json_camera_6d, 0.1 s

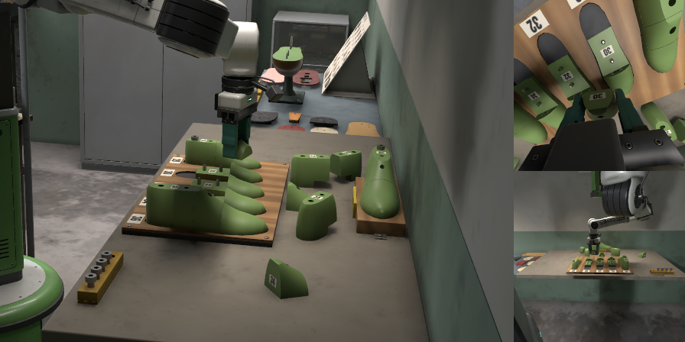R -44 -47 1680, -5 95 31, 39 -26 88, 51. Base. Camera 566, 5 -95 -31
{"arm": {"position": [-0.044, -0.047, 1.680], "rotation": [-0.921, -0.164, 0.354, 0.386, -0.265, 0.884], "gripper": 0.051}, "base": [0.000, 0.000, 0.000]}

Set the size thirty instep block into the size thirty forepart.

{"arm": {"position": [-0.072, -0.048, 1.717], "rotation": [-0.981, -0.105, 0.163, 0.187, -0.293, 0.938], "gripper": 0.040}, "base": [0.000, 0.000, 0.000]}
